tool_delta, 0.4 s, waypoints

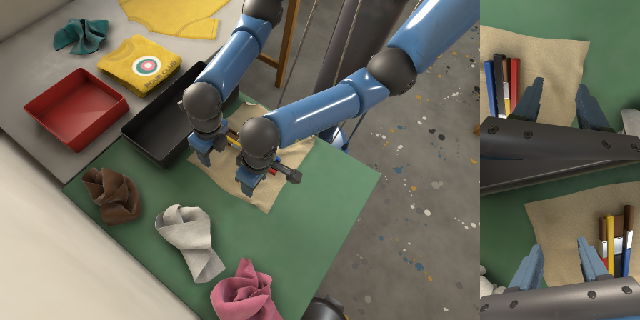R -68 654 365, 1 100 2, 60 -3 80, 51. L 43 654 279, 1 100 2, -60 2 -80, 49. Base. Camera 1503, 1 88 47, 100 -1 0

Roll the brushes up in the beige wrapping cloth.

R504463517501500500497 L502533517500500500496
